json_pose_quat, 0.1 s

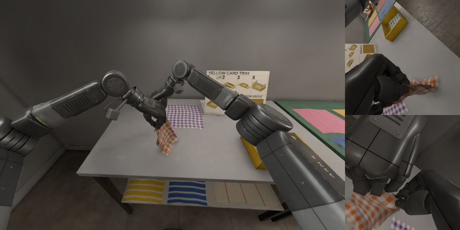R 552 81 1022, 0 0 -100, 2 100 0, 0, tips 16 40 125, 21 53 126, 2 48 124, -12 47 121, -28 49 109. L 466 82 1022, 20 0 -98, 2 100 0, 0, tips 14 -39 125, 21 -51 125, 4 -49 127, -12 -47 122, -27 -49 110. Base. Head 2 34. Camera 120 5 1356, 78 3 -62, 4 -100 0
{"right": {"position": [0.552, 0.081, 1.022], "rotation": [0.001, 0.011, 1.000, -0.002], "gripper": 0.000, "thumb": [0.016, 0.040, 0.125], "index": [0.021, 0.053, 0.126], "middle": [0.002, 0.048, 0.124], "ring": [-0.012, 0.047, 0.121], "little": [-0.028, 0.049, 0.109]}, "left": {"position": [0.466, 0.082, 1.022], "rotation": [0.102, 0.012, 0.995, 0.000], "gripper": 0.000, "thumb": [0.014, -0.039, 0.125], "index": [0.021, -0.051, 0.125], "middle": [0.004, -0.049, 0.127], "ring": [-0.012, -0.047, 0.122], "little": [-0.027, -0.049, 0.110]}, "base": [0.000, 0.000, 0.000], "head": [0.036, 0.594]}

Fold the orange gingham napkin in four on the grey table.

{"right": {"position": [0.550, 0.079, 1.051], "rotation": [0.000, 0.004, 1.000, -0.002], "thumb": [0.020, 0.079, 0.104], "index": [0.019, 0.027, 0.114], "middle": [0.005, 0.040, 0.120]}, "left": {"position": [0.464, 0.079, 1.051], "rotation": [0.102, 0.008, 0.995, 0.001], "thumb": [0.020, -0.078, 0.103], "index": [0.019, -0.031, 0.116], "middle": [0.005, -0.036, 0.119], "ring": [-0.012, -0.048, 0.121]}, "head": [0.034, 0.594]}
